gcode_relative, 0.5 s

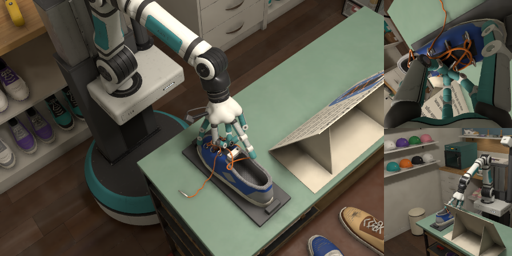R 609 36 102, 42 -13 -90, -15 96 -21, 2, tips 0 -12 133, 94 -31 143, 6 4 136, -6 5 136, -101 -33 139. Base. Camera 1087 -420 1114, -48 33 -81, 66 75 -8

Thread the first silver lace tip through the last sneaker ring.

G91 G1 X-4.6 Y-0.4 Z13.7 A0.0 B0.0 C0.0 S0.0
M100 (little) 5.8 1.9 3.0
